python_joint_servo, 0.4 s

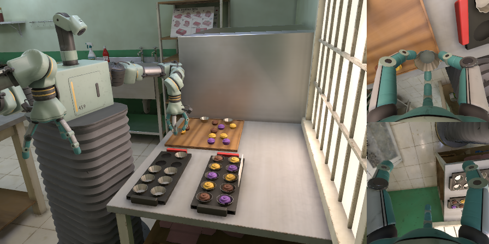R joints 113 69 -87 130 -114 131 128, 331 -320 279, 0 0 -100, 37 93 0, 142, tips 0 -82 147, 71 41 147, -71 41 147. L joints 69 75 -78 138 -134 107 -38, 315 332 87, 0 0 -100, 41 -91 0, 52, tips 0 33 147, 31 -17 147, -29 -17 147. Torso joints 341. Base. Camera 1075 -744 623, -52 78 -35, 84 54 -5
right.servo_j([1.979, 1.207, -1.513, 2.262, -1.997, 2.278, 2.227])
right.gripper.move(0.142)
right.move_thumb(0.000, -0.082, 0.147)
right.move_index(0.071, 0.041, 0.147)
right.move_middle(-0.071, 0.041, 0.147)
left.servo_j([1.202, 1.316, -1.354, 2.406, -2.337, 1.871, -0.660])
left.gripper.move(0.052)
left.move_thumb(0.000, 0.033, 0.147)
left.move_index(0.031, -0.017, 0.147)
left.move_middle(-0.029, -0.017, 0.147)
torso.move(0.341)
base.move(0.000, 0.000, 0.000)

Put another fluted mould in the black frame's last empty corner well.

right.servo_j([1.987, 1.206, -1.511, 2.259, -1.995, 2.287, 2.221])
left.servo_j([1.280, 0.933, -1.407, 2.403, -2.422, 2.026, -0.403])
left.gripper.move(0.037)
left.move_thumb(0.000, 0.028, 0.146)
left.move_index(0.024, -0.014, 0.145)
left.move_middle(-0.023, -0.013, 0.145)
torso.move(0.338)
